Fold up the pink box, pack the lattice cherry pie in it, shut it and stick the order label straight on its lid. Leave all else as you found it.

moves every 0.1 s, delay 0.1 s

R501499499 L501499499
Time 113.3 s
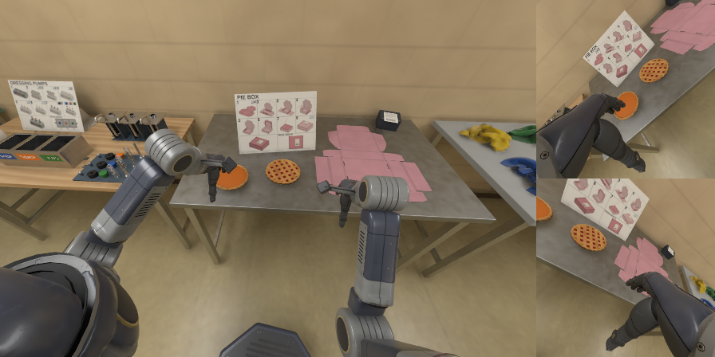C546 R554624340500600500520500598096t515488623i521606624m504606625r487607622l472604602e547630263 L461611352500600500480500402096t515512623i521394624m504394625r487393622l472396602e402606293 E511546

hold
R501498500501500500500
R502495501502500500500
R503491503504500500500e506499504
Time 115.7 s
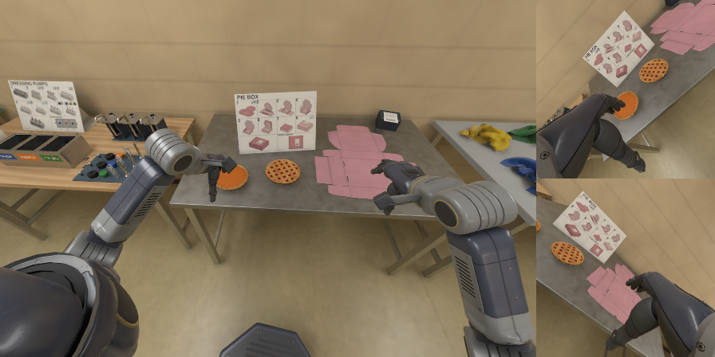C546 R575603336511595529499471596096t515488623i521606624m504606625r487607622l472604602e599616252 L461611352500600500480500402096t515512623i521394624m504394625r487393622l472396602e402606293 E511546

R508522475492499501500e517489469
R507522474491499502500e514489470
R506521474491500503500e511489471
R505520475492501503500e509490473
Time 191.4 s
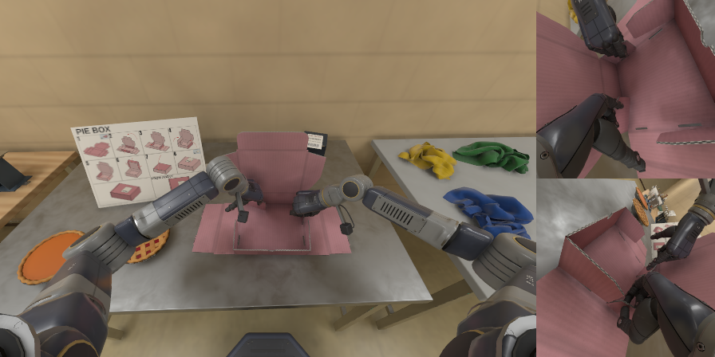C545 R527646352500595531400499502000t518535605i520550606m507545563r490543556l478541551e608589286 L477636355461590519415473456071t515512623i516395624m506457574r490460566l478461560e410601299 E500545

hold
L498499499i499495498
L488495490499499498500
L477490481497499495500i499494498
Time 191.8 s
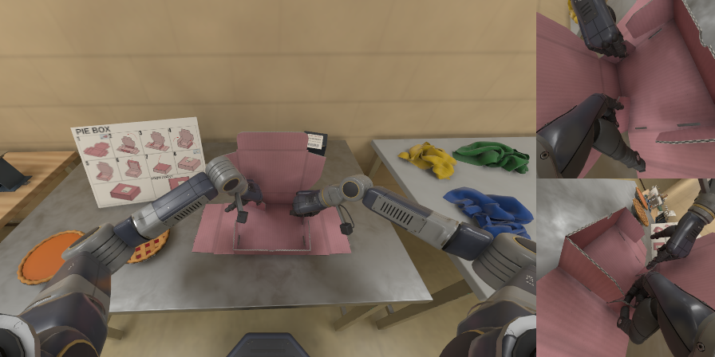C545 R527646352500595530400499502000t518535605i520550606m507545563r490543556l478541551e607589285 L475635353462591518414473456071t515512623i515395624m506457574r490460566l478461560e407602297 E500545

L470486481496499493500
L468484486495500492500i500499500
L467484492495502489500i501502501e478502474
L468483498495503487500
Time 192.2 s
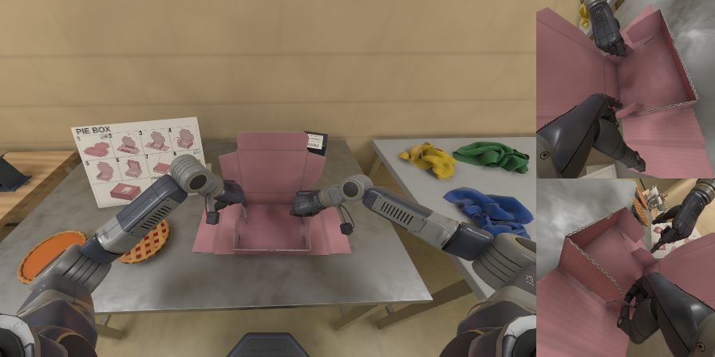C545 R527646352500595531400499502000t518535605i520550606m507545563r490543556l478541551e608589286 L464630347473595513412480457073t515512623i515392623m506457574r490460566l478461560e400604288 E500545

L477488500496502491500
L487494500498501495500
L495498501499501498500
hold
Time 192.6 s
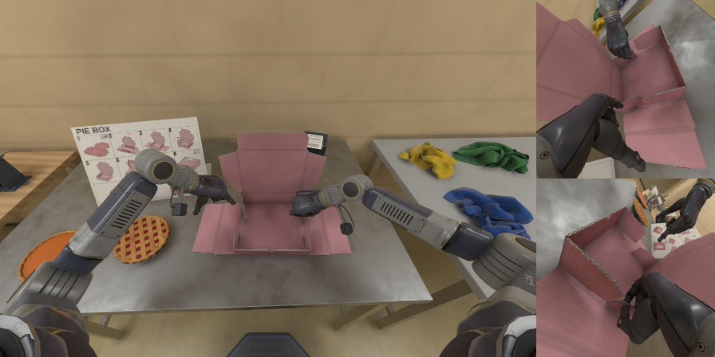C545 R527646352500595531400499502000t518535605i520550606m507545563r490543556l478541551e608589286 L455625346485598510409490460072t515512623i516394624m506457574r490460566l478461560e394605281 E500545

hold
L500500500
L502500500
L513500501502498503500
L526501503504497506500
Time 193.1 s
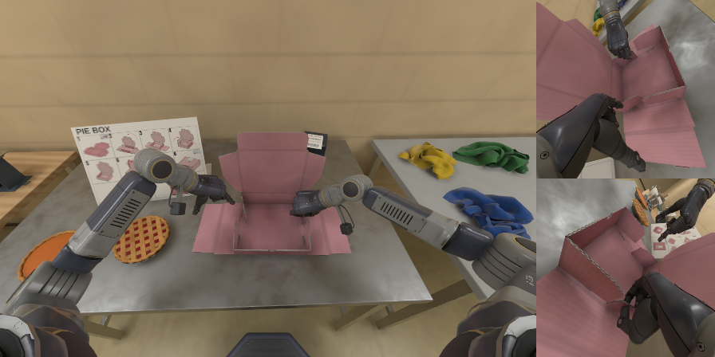C545 R527646352500595531400499502000t518535605i520550606m507545563r490543556l478541551e608589286 L456625346485598510409490460072t515512623i516394624m506457574r490460566l478461560e395604282 E500545

L531501503504497507500
L530503503504497506500
L521512502504498504500
L512522501502499502500e505506500
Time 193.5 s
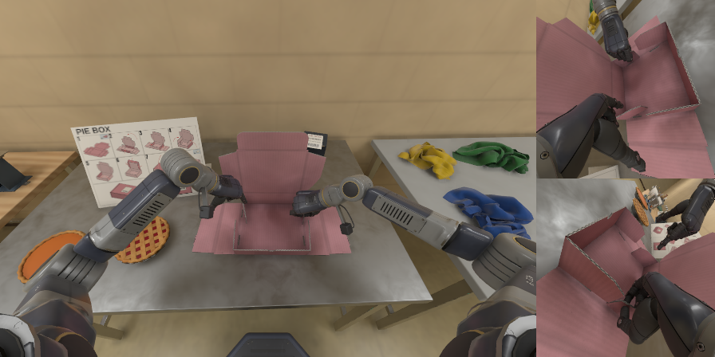C545 R527646352500595530400499502000t518535605i520550606m507545563r490543556l478541551e607589286 L467626347475596514412484456072t515512623i516394624m506457574r490460566l478461560e400603289 E500545

L505527501
L500527501
L493517497498500499500
L486505494496499498500
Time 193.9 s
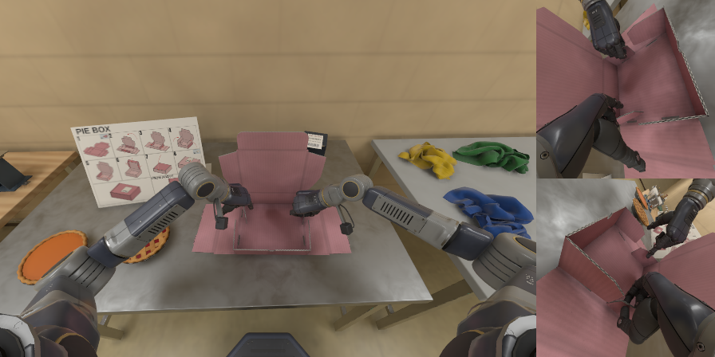C545 R527646352500595530400499502000t518535605i520550606m507545563r490543556l478541551e608589286 L470637348474595515413483455072t515512623i516394624m506457574r490460566l478461560e401607286 E500545

L482500495496499497500
L484498497496499498500
L497489499499500500500
L507478502502500501500i499503501
